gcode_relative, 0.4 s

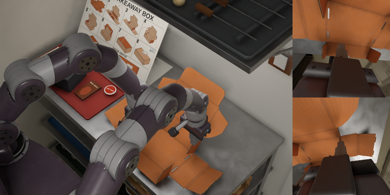R 572 -113 91, 10 0 -99, -1 -100 0, 0. L 469 47 73, 0 -8 -100, -1 -100 8, 0. Base. Camera -163 -623 1311, 46 47 -75, 71 -70 0

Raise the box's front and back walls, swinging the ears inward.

T1 G91 G1 X-10.4 Y0.9 Z-3.0 A0.0 B-0.1 C0.0 S0.0
T2 G91 G1 X-34.8 Y33.6 Z17.8 A2.5 B-3.4 C0.3 S0.0
